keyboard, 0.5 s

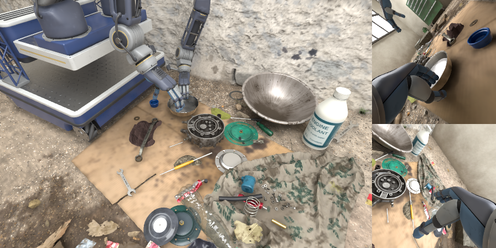R -67 400 545, 0 100 0, 87 0 -49, 81, tips 13 -10 103, 18 89 104, 3 90 105, -11 90 102. L -33 620 885, 0 97 -26, -1 26 97, 28, tips 13 -18 104, 18 -59 105, 4 -59 105, -10 -59 102. Camera 657, -2 68 74, 100 2 0

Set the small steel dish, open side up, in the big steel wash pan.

L> f3 s1 x17 thumb 0 -6 0 index 0 8 0 middle 0 8 0 ring 0 8 0
